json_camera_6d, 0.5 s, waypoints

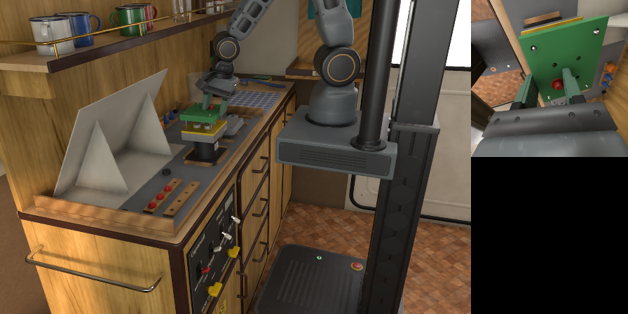R -63 -151 1151, -20 85 49, -93 -32 18, 45. Base. Camera 1341, -2 -90 -44
{"arm": {"position": [-0.063, -0.151, 1.151], "rotation": [-0.313, 0.419, -0.852, -0.929, -0.322, 0.183], "gripper": 0.045}, "base": [0.000, 0.000, 0.000]}

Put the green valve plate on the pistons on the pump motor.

{"arm": {"position": [-0.062, -0.122, 1.166], "rotation": [-0.313, 0.419, -0.852, -0.929, -0.322, 0.183], "gripper": 0.035}, "base": [0.000, 0.000, 0.001]}
